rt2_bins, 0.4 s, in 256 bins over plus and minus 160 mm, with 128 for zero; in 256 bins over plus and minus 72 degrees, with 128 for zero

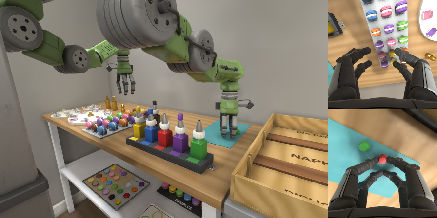R 561 -203 881, 0 0 -100, -90 -44 0, 15, tips 19 -14 146, 18 16 146, -18 7 146, -18 -5 146. L 436 293 1045, 0 0 -100, 26 97 0, 52, tips 19 34 146, 18 -34 146, -18 -34 146, -18 34 146. Base. Camera -116 -425 1170, 74 62 -25, 63 -77 -4

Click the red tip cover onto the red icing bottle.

0 106 143 173 128 128 125 255 128 128 128 128 128 128 128 128 128 128 128 128 128 128 128 128 128 128 147 128 128 128 128 128 128 128 128 128 128 128 128 128 128 128
